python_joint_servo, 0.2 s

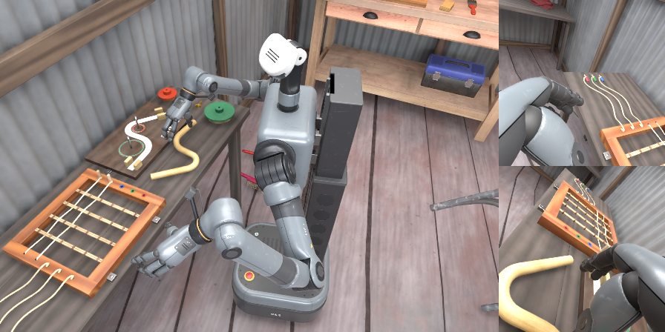R joints 17 50 -13 137 67 -78 -5, 470 -121 120, 10 7 -99, 48 87 11, 96, tips 17 -13 122, 29 106 123, 6 107 125, -13 40 67. L joints -28 39 78 133 -108 89 -109, 334 480 276, 70 -35 -63, -36 -93 12, 96, tips 17 13 122, 29 -106 123, 6 -107 125, -18 -107 121. Torso joints 545. Base. Camera 26 932 1077, 11 -68 -72, -99 -16 1
right.servo_j([0.301, 0.866, -0.233, 2.400, 1.173, -1.362, -0.090])
right.gripper.move(0.096)
right.move_thumb(0.017, -0.013, 0.122)
right.move_index(0.029, 0.106, 0.123)
right.move_middle(0.006, 0.107, 0.125)
right.move_ring(-0.013, 0.040, 0.067)
left.servo_j([-0.495, 0.675, 1.359, 2.316, -1.882, 1.549, -1.908])
left.gripper.move(0.096)
left.move_thumb(0.017, 0.013, 0.122)
left.move_index(0.029, -0.106, 0.123)
left.move_middle(0.006, -0.107, 0.125)
left.move_ring(-0.018, -0.107, 0.121)
torso.move(0.545)
base.move(0.000, 0.000, 0.000)

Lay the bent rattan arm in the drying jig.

right.servo_j([0.331, 0.833, -0.237, 2.390, 1.221, -1.473, -0.108])
right.move_index(0.029, 0.106, 0.124)
right.move_ring(-0.013, 0.040, 0.068)
left.servo_j([-0.494, 0.678, 1.361, 2.315, -1.880, 1.551, -1.907])
torso.move(0.544)
